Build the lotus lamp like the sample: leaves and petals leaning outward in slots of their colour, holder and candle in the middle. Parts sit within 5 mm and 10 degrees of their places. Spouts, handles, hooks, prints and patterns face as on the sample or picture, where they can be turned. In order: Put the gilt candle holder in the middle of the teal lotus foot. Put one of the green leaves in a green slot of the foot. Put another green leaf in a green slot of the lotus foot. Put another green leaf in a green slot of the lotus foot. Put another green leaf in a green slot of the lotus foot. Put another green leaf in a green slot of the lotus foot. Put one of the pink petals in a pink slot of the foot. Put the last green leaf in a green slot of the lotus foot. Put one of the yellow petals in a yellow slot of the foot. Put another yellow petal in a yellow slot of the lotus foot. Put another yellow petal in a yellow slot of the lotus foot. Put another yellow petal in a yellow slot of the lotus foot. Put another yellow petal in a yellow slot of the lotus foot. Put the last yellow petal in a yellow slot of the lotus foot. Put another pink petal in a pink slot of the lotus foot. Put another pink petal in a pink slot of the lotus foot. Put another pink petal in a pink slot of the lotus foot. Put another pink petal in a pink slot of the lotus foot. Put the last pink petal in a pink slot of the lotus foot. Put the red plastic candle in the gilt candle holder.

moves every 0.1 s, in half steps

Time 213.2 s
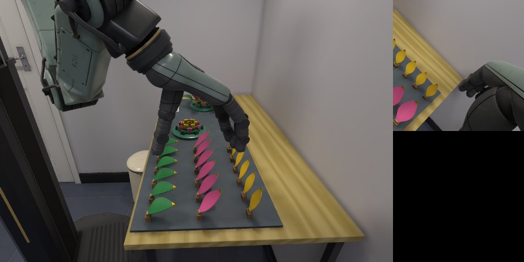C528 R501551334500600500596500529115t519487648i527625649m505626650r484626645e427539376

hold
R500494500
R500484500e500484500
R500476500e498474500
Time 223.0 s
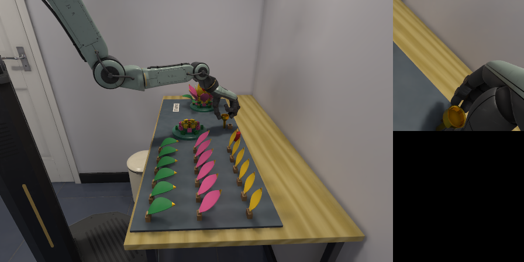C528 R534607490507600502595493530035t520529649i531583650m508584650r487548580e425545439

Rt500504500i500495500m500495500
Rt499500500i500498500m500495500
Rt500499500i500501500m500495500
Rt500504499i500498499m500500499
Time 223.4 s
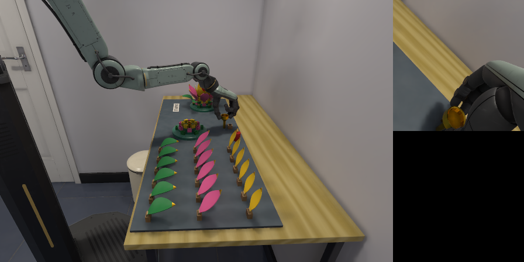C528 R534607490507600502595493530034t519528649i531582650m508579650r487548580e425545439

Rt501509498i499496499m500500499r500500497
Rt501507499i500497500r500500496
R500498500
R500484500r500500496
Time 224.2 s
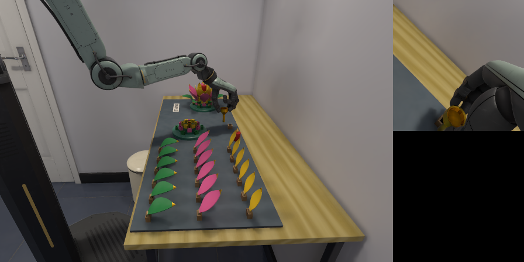C528 R531597489507600502596493526032t519530649i531581650m508581649r487549572e423545438

R439458488498532500500t501506499m500497500r500501498
R426464483498540500500t501507499r500501498
R418472481498544500500t501508499i499495499r500501498
R416478481498546500500m500497499r500501498
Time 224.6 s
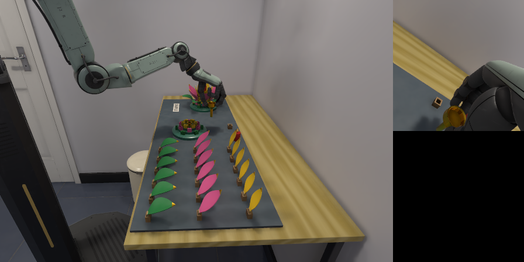C528 R514589486508600499600492495031t520530649i531581650m508581650r487550569e411548435

R416484481498546500500
R420488484498544502500r500501499
R422494484498540502500
R434506485498534502500
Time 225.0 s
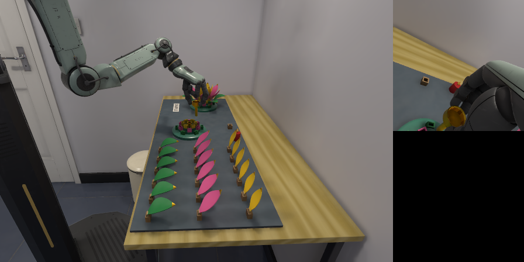C528 R497587482508600496593491465031t520530649i530581650m508580650r487551568e403550432

R449518488498528502500
R469526494498518502500
R486528497498508502500
R496516499
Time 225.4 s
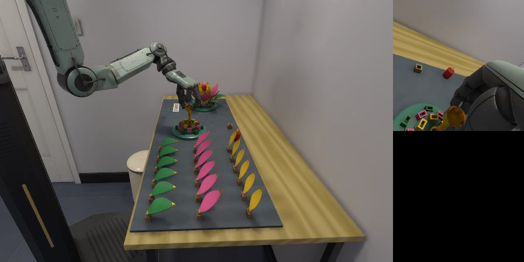C528 R491592480508600494589490455031t520530649i530581650m508580650r487551568e401550431

R500504500500500502500
hold
R500500500
hold
R500502500504500501500
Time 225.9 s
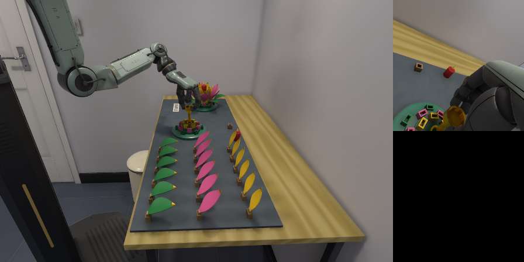C528 R491592480507600494589491455031t520530649i530581650m508580650r487551568e401550431

R500504498510500502500
R501506496510500502500
R499508496506500501500
R500512498
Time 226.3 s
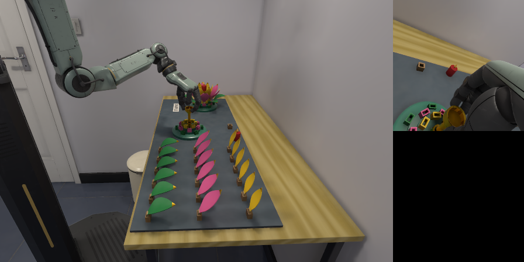C528 R491594480506600499589495454031t520530649i530581650m508580650r487551568e400550429

R500514500
R500516500
R498516500
R500512500
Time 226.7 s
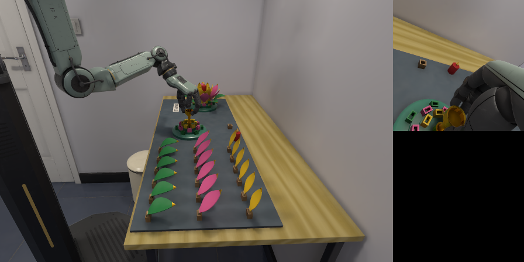C528 R491597480505600499589495454031t520530649i530581650m508580650r487551568e399550429

R500508500
hold
R500502500
hold
hold
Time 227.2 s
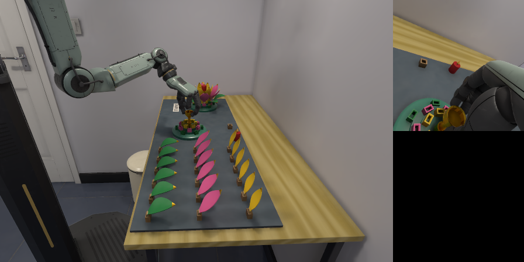C528 R491598480506600500589495454031t520530649i530581650m508580650r487551568e399550429

Rt500504499i500498499m500499499
Rt500501500i500499500m500499500
Rt500499500i500501500m500501500
hold
Rt500499500i500501500m500501500
Rt500499500i500502500m500502500
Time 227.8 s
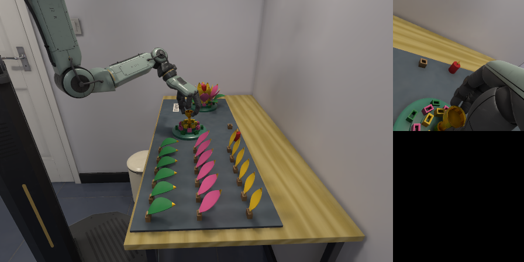C528 R491598480506600500589495454035t519528649i531582650m508582650r487551568e399550429

Rt500495500i500505500m500505500r500500501
Rt500492500i500508500m500508500r500498505
Rt500494500m500507500r500499506
Rr500499507
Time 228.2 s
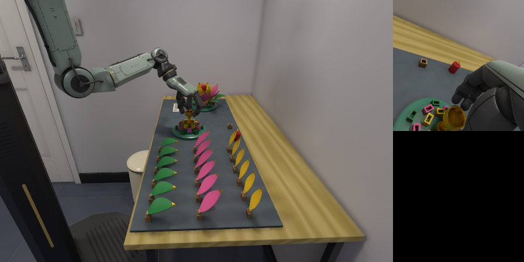C528 R491598480506600500589495454049t519522649i531590650m508590650r487550573e399550429

Rr500499506
Rr500498505
Rr500499503
hold
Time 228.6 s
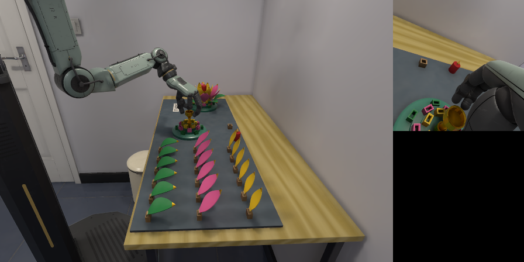C528 R491598480506600500589495454050t519521649i531591650m508591650r487548579e399550429

hold
hold
R499484494502498502500t500504500i500496500m500497500
R497468485501494504500t500508500i500492500m500493500
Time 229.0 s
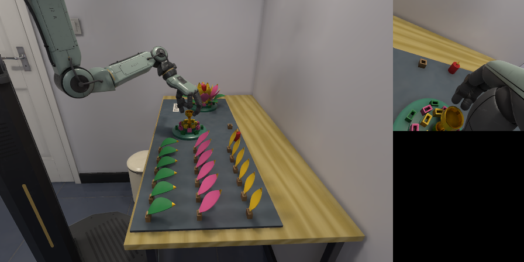C528 R491596479504600500589496455046t519523649i531588650m508589650r487548579e399550428

R495464464501488515500t500511500i500490500m500490500
R492472441499480524500t500506500i500494500m500494500
R489482422498474530500t500504500i500494500m500495500
R488492416497470534500i500498500m500499500
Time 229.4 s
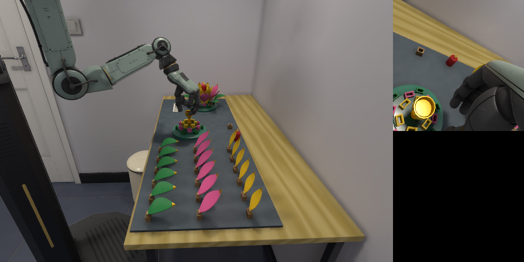C528 R488591465486599499595513470029t519531649i531579650m508580650r487548579e396550425

R488500416495468536500t501506499i500496499m500497499r500500499
R488504416493466535500t500503500i500499500m500498500r500500501
R488508420491466533500t500503499i500498499r499500500
R489512424490468531500t500499500i500501500r500500501
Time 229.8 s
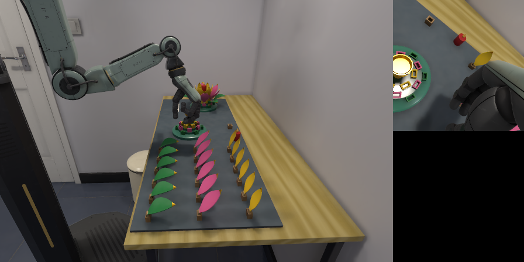C528 R484592447462592488593537493023t520535648i531577650m508578650r486548579e398550426

R489522434489472526500t500499500
R491528451492478521500
R496528471493486513500
R497526485
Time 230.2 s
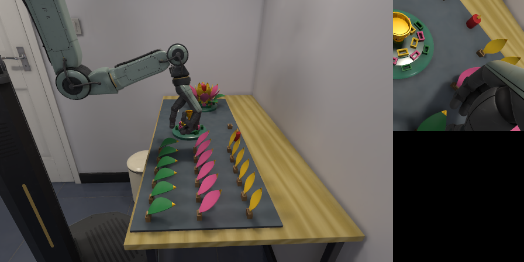C528 R483597437453585477587549504024t520534649i531578650m508578650r487548580e402550426

R499516496498498502500
R498506500
hold
R500500500
R502502500
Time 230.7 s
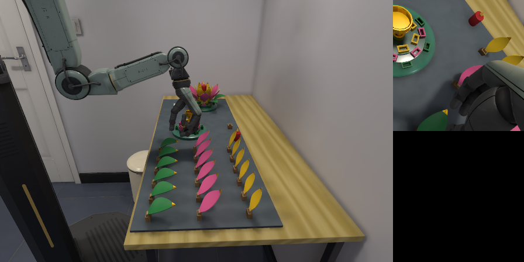C528 R482599436452585476587550504024t520534649i531578650m508578650r487548580e402550426

R504520501501500506500
R505538503499500514500
R502544502499500516500
R496542501500500518500
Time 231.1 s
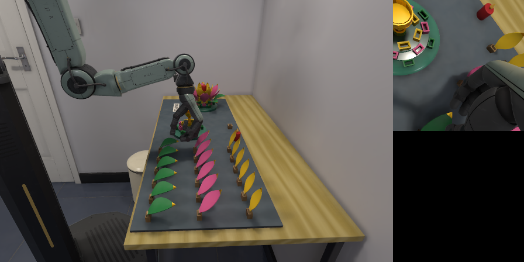C528 R483605437445580476582557504024t520534649i531578650m508578650r487548580e406549427

R482534496500500518500
R470526496498500518500
R458522498498500520500
R451518498500500522500
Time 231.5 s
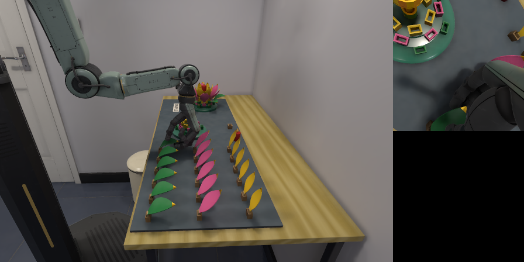C528 R476611436434571475572569503024t520534649i531578650m508578650r487548580e409549427

R457514500500500520500
R471510500499500516500
R488506500
hold
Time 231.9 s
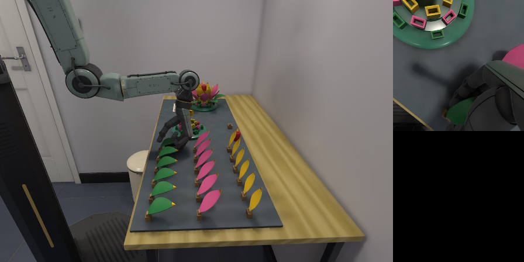C528 R469613436426562475564577503024t520534649i531578650m508578650r487548580e409549428

hold
Rt500501500i500499500m500498500
Rt500505500i500496500m500495500
R500500500500500502500m500495500
Rt500504500i500496500m500495500
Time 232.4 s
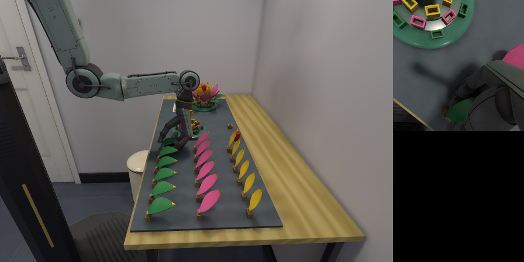C528 R469613436425562475563577503016t520539649i531574650m508573650r487548580e409549428

Rt500504500i500495500m500495500
Rt500504500m500495500
Rt500504500i500495500m500495500
Rt500504500i500495500m500495500
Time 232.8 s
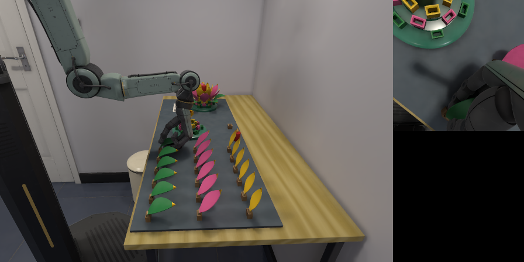C528 R469613436425562475563577503006t520543649i531569650m508567650r487548580e410549428

Rt500504500i500495500m500495500
Rt500504500i500495500m500495500
R500496500t499504500i500495500m500499500
R498482500t499504500i500498500
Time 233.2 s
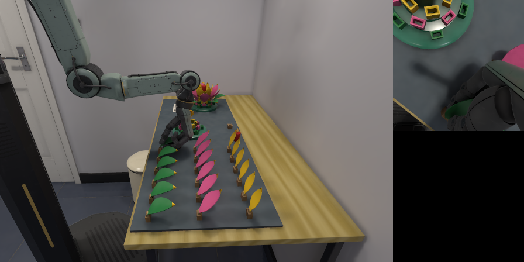C528 R469613436426562475563577503000t520547649i532566651m509566651r487548580e410549428

R498466502t500503499i499498499m499496498r500500499
R502462502500500498500t501505498i498493497m499492496r500500496
R509462508501498496500t501504498
R522462521502498490500m499485494r500500496
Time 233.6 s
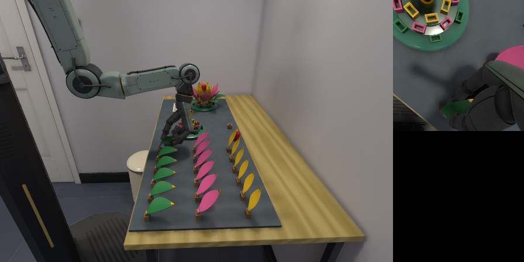C528 R470607437427563475565576503003t520553647i534574653m509575655r487548576e409549428

R540462537503498486500m499484493r500500497
R560464555502500490500r500500497
R577464573501500494500r500500497
R586466581r500501497
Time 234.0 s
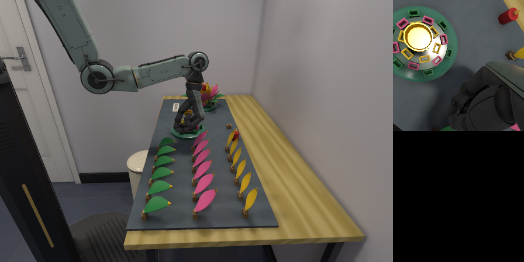C528 R484600450431568475569572504000t520552647i531563650m508562650r487549572e419547432

R580478579t500498500i499499499m500498499r500501497
R576480579502502502500r500502499
R572482576503502505500r500501501
R565490572503502505500i500499500r500500502
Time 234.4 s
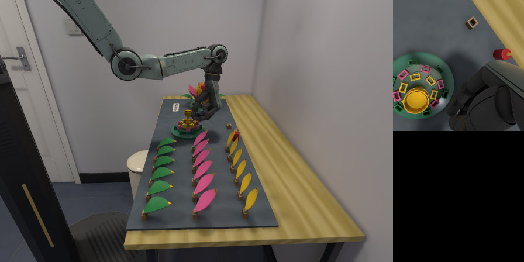C528 R500596467429566475567574504000t520550647i530563649m508562650r487550571e439538442

R557498569502502502500
R548510563502502500500
R541522551502504500500r500500501
R529530539
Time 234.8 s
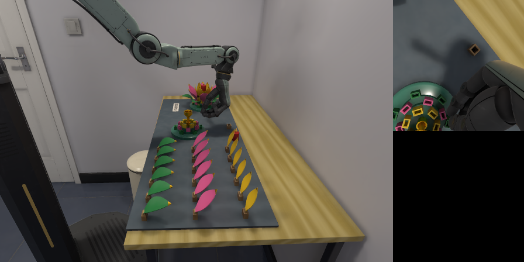C528 R510599480427564477565576503000t520550647i531563650m508562650r487550573e455527451

R516532522
R506526509
R502514502
hold
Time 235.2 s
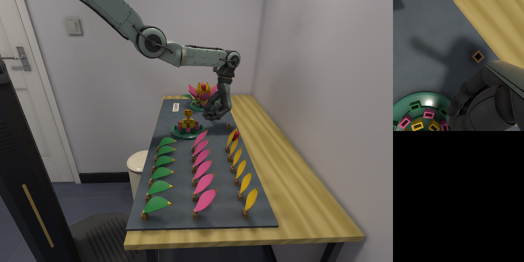C528 R512604482427564477566575503000t520550647i531563650m508562650r487550573e459522454

R498502498500500500500
hold
hold
R487496485500500498500t500499501i499500500
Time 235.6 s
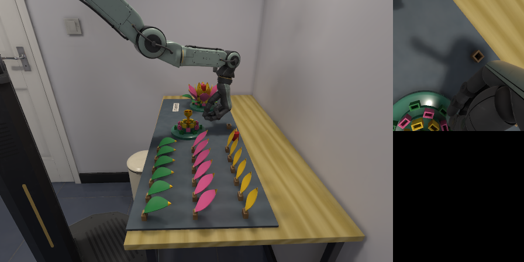C528 R511604481427565477566575504000t520550647i531563650m508562650r487550573e459522454

R474494468501500494500t500494501i500505500m500505500r500499502
R464492456502500492500t500488501i501510500m500512500r500499505
R461490451499498494500t500487501i501513501m500515501r500499506
R457490450499498494500
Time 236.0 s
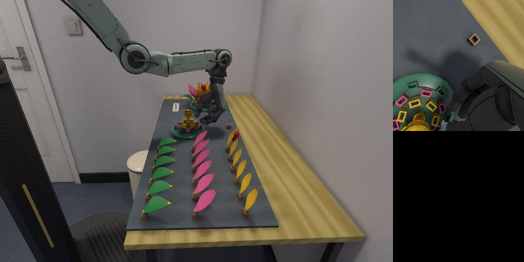C528 R504602472431569477570571504018t520538649i531575650m508575650r487549578e446534446

R454492444500498492500i500505500m500505500
R448490434500498492500t500498500
R442490425500500492500
R439494416500500492500
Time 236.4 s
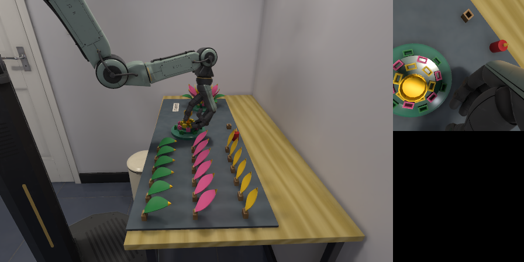C528 R493600457437574478575565505024t520535649i531577650m508578650r487549579e429544437

R442506413499500494500
R455522418
R472534429500502502500
R480536447499502504500
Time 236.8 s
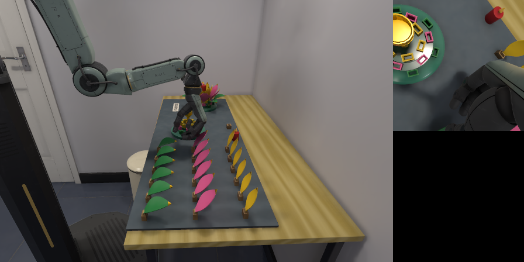C528 R484605440438575479576564505024t520535649i531577650m508578650r487549579e414548429

R479534463500502508500
R474528476500502508500
R466522487500502510500
R452520494499502514500
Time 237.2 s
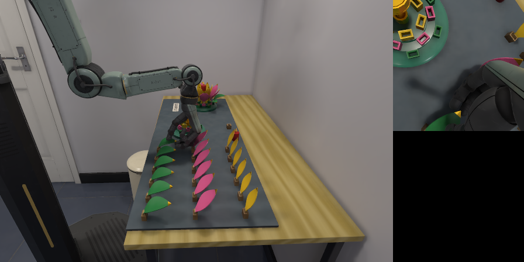C528 R477611436432571480571570504024t520535649i531577650m508578650r487549579e411549427

R447518498501502516500
R459514500501502516500
R476508499499500514500
R492504500
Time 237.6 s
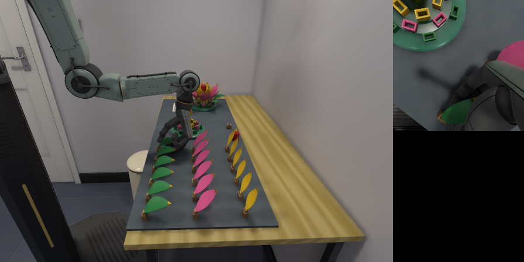C528 R469613436425563481563577503024t520535649i531577650m508578650r487549579e409549427

hold
hold
hold
Rt500503500i500498500m500498500
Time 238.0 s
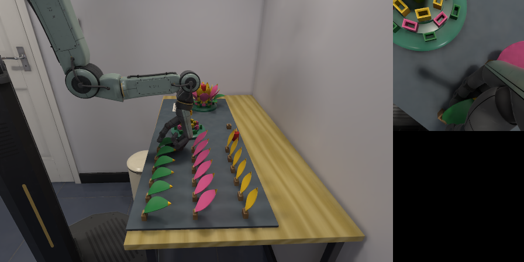C528 R469613436425563481563577503024t520535649i531577650m508578650r487549579e409549427

Rt500505500i500496500m500495500
Rt500505500i500495500
Rt500504500i500495500m500495500
Rt500504500i500495500m500495500
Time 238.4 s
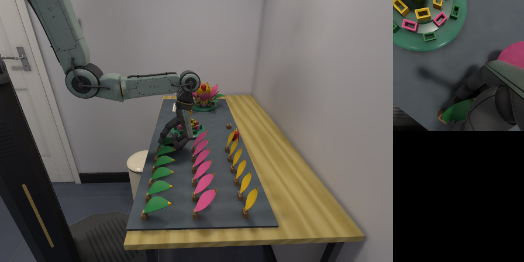C528 R469613436425563481563577503012t520540649i531572650m508572650r487549579e409549427

Rt500504500i500495500m500495500
Rt499504500i500495500m500495500
Rt499504500i500495500m500495500
Rt500504500i500495500m500495500
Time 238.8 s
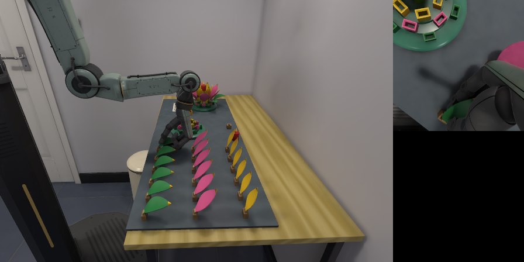C528 R469613436425563481563577503002t519545649i531565650m508565650r487549579e409549427

Rt500501500i499499500m500500499
Rt501504498i499499499m500500499r500500499
Rt501506498i499499499m500499499r500500496
Rt501507498i500497499m500497499
Rr500500496
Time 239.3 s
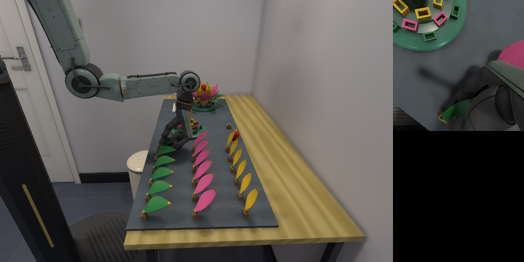C528 R469613436425563481563577503000t520546648i530564649m508565649r487549576e409549427

Rt500506498r500500497
Rt500504499i499499500m500499500r500500499
Rt500501500i499500500m499500500r500500501
Rt500499500i500501500m500501500r500500502
hold
Rt500499500i500502500m500502500
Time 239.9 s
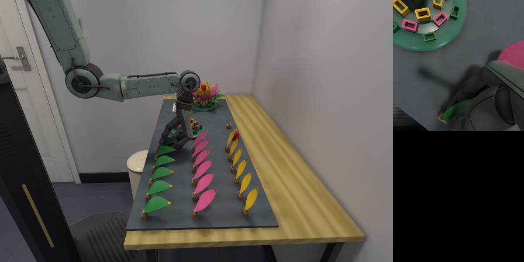C528 R469613436425563481563577503001t520545649i531565650m508565649r487549575e409549427

Rt500499500i500502500m500502500
Rt500496500i500505500m500504500
Rt500492499i500508500m500507500r500500502
Rt500494500m500507500r500500503
